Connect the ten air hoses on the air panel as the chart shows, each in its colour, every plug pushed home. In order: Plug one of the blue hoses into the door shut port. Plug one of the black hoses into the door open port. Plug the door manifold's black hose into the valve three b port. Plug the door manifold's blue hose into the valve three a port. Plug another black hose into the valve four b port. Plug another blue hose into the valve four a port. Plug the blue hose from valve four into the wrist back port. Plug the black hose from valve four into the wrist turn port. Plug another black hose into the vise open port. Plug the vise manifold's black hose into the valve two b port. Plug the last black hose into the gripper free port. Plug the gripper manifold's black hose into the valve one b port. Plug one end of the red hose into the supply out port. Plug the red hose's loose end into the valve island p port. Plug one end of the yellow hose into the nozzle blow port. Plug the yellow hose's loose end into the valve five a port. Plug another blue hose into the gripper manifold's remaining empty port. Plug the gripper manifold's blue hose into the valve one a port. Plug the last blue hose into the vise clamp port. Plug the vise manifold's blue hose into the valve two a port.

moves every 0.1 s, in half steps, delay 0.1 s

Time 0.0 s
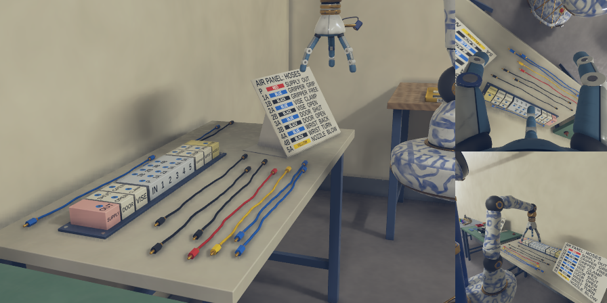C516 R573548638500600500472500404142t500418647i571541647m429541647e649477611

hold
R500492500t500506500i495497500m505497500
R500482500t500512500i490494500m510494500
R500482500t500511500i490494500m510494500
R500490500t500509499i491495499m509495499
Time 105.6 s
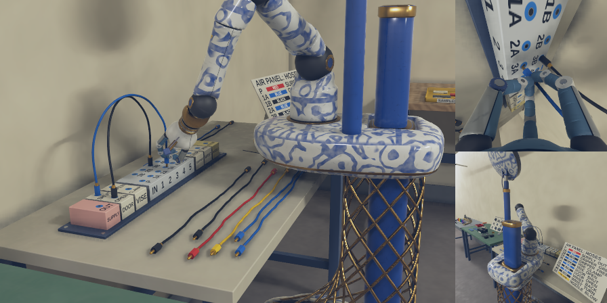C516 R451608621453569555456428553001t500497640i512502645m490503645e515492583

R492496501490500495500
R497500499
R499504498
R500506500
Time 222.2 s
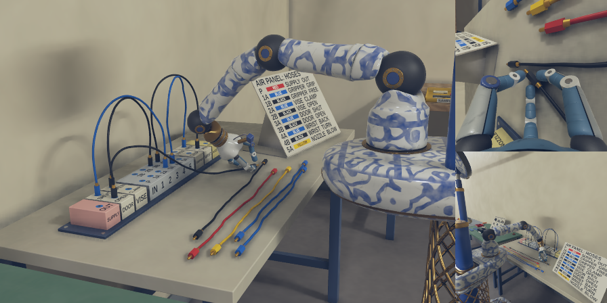C516 R514628657561567542445574462022t500480647i517508646m483508646e529534599

R502506499t500505500m504500501
Rt500501499i499501500m500502500
Rt500505497i493498497m507498497
Rt500512493i483492490m517493490
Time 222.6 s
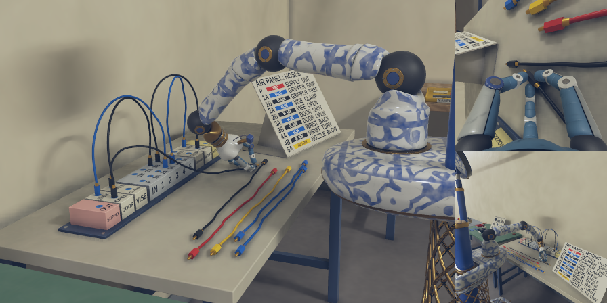C516 R514628657561567542445574462014t500486646i514506646m485506646e529534599

Rt500519489i474488482m526488482
Rt500516490i474488481m526488481
Rt500513493i476491484m524491484
R500498500t500513492
R500496500
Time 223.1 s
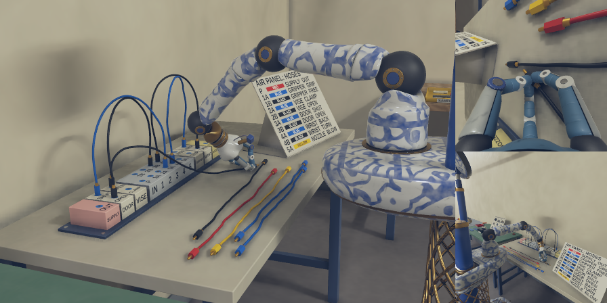C516 R514628657561567542445574462003t500494642i511502644m489502644e529534599

R500494500t500512493i476490483m524490483
R500484500
R499470498501500502500
R496458495501502504500
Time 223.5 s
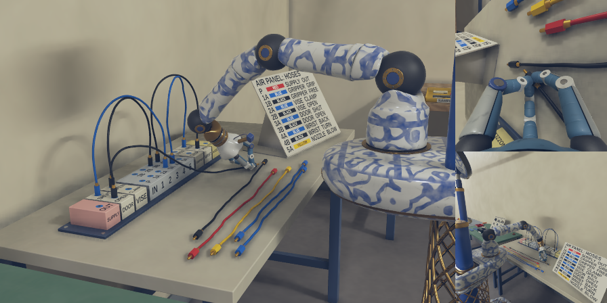C516 R514627657561567542445574462002t500495641i511502644m489503644e529533599

R493452492505502507500e510454498
R491462493505502509500
R496482495
R499496498500502500500
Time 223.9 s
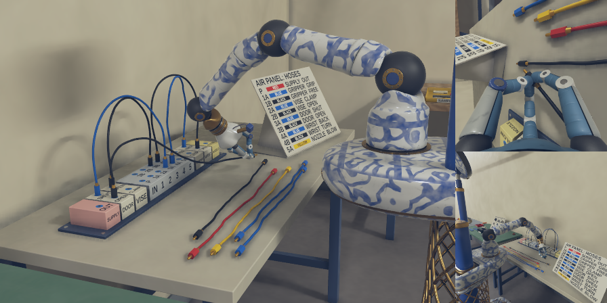C516 R512618656558569543441572465002t500495642i511502644m489503644e531524598

hold
R501500502
hold
hold
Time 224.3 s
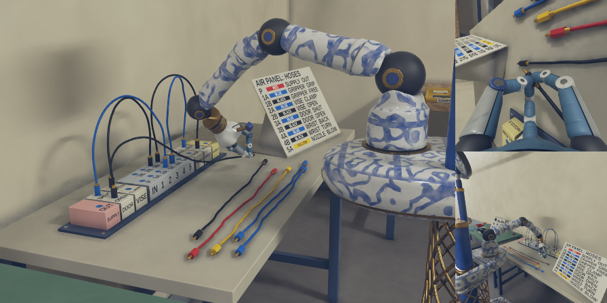C516 R512618656559569542440572465002t500495642i511502644m489503644e531524598

hold
hold
R489482489504504511500
R478466476509508524500
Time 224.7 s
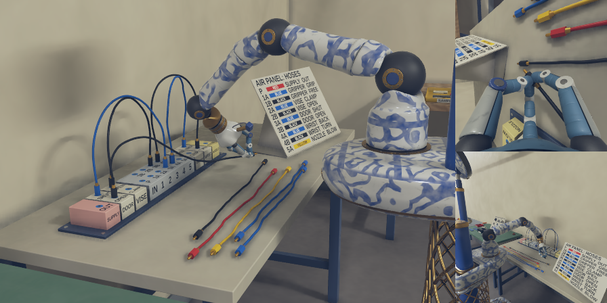C516 R512617656558569542440572466002t500495642i511502644m489503644e531524598

R471458470512512530500
R471462470510512532500
R470464471511512534500
R469464469510514532500
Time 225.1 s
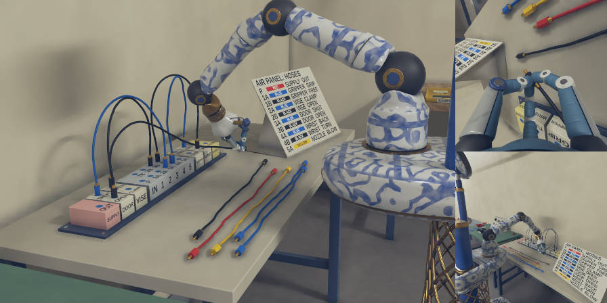C516 R506609650545577545422558477002t500496642i511502644m489503644e533511594

R469466469509516533500
R469470469507514534500
R467478465507514534500
R465486464507516534500
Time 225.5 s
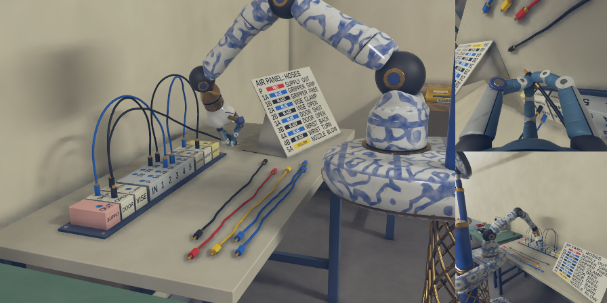C516 R498603643529584547408538489002t500496641i511502644m489503644e537500588

R462494463507516534500
R462498463505514535500
R462498463502514533500
R462498463502516533500
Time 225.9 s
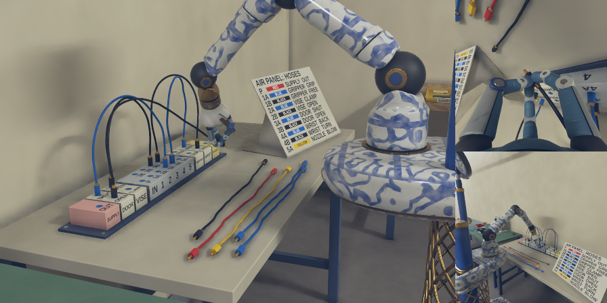C516 R489602635512587548401513502002t500496641i511502644m489503644e538494582

R461500461502516533500
R461500461502514533500
R462498463500514534500
R463498461498514535500
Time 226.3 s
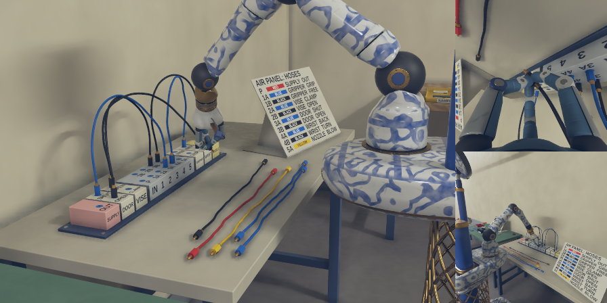C516 R480602626496587549402488513002t500496641i511502644m489503644e537491575

R461500461498514535500
R462500463498514533500
R461500461496516534500e489498455
R462500463496514534500e486502447
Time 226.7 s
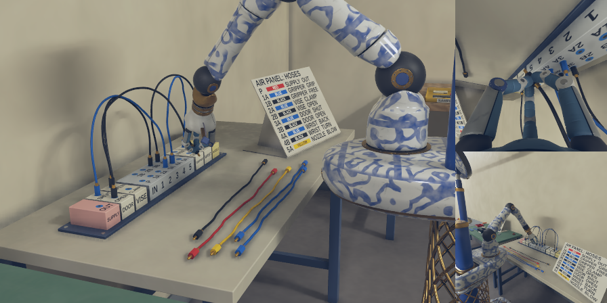C516 R471602618479584549410464525002t500496641i511502644m489503644e536490566

R462502463496514534500e482510430
R462504463496514534500e479522412
R462504463494514534500
R462502463494514534500
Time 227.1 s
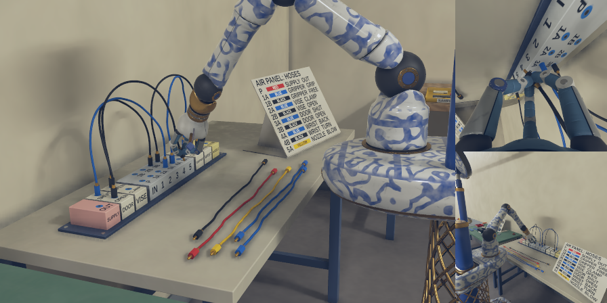C516 R464602611466580549423446534002t500496641i511502644m489503644e532492552

R460500468493512533500
R456502476494510530500
R453504495496508523500
R449508511496506517500
